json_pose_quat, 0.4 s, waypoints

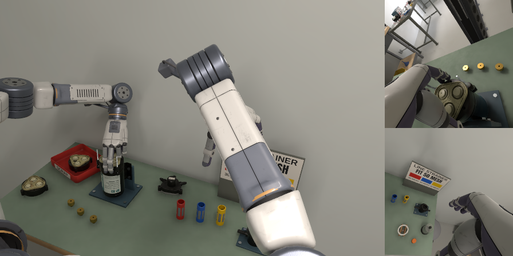R 513 -216 474, 0 0 -100, 100 0 0, 96, tips 15 -12 123, 21 106 124, 4 106 125, -13 107 122, -28 104 102. L 579 273 151, 0 1 -100, 74 67 0, 95, tips 15 8 124, 24 -101 126, 6 -102 125, -10 -41 61, -22 -41 55. Camera 13 -544 875, 66 55 -52, 67 -74 6
{"right": {"position": [0.513, -0.216, 0.474], "rotation": [0.000, 0.707, 0.707, 0.000], "gripper": 0.096, "thumb": [0.015, -0.012, 0.123], "index": [0.021, 0.106, 0.124], "middle": [0.004, 0.106, 0.125], "ring": [-0.013, 0.107, 0.122], "little": [-0.028, 0.104, 0.102]}, "left": {"position": [0.579, 0.273, 0.151], "rotation": [0.002, -0.407, -0.914, -0.002], "gripper": 0.095, "thumb": [0.015, 0.008, 0.124], "index": [0.024, -0.101, 0.126], "middle": [0.006, -0.102, 0.125], "ring": [-0.010, -0.041, 0.061], "little": [-0.022, -0.041, 0.055]}}

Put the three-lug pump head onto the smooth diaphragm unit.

{"left": {"position": [0.579, 0.273, 0.237], "rotation": [0.007, -0.403, -0.915, -0.004], "ring": [-0.010, -0.041, 0.065], "little": [-0.021, -0.039, 0.059]}}
